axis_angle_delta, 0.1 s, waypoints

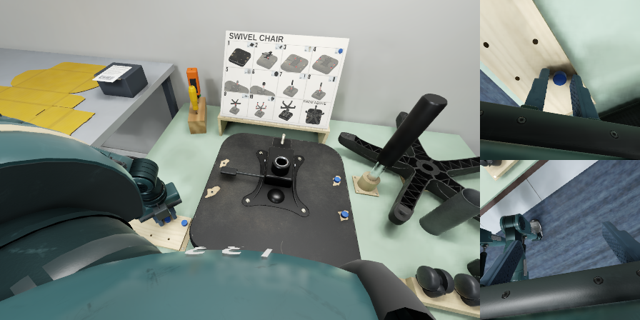R 267 -422 251, -1 0 -100, 0 -100 0, 110. L 212 368 28, 0 0 -100, 90 -43 -1, 30. Base. Head 32 48. Camera 96 41 586, 57 35 -74, 52 -85 0

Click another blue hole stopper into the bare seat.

right position: 0.0 0.0 0.0; rotation: -0.19 -0.79 -0.58 0.9
left position: 0.0 0.0 0.0; rotation: -0.43 -0.86 0.26 0.6; gripper: 0.0
base: 0.0 0.0 0.0
head: -0.4 -0.1
